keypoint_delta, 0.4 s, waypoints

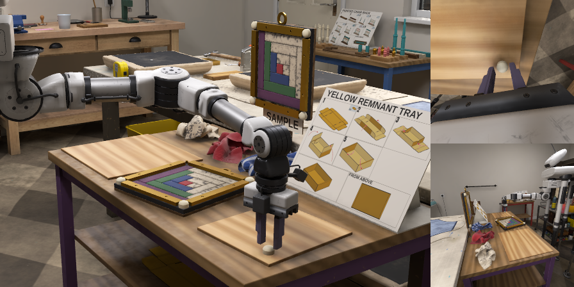R 120 605 1328, 0 100 1, 77 0 -64, 32. Base. Camera 642, 0 28 96, 100 0 0

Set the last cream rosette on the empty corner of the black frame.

R499513502500500496500499496 B500500500
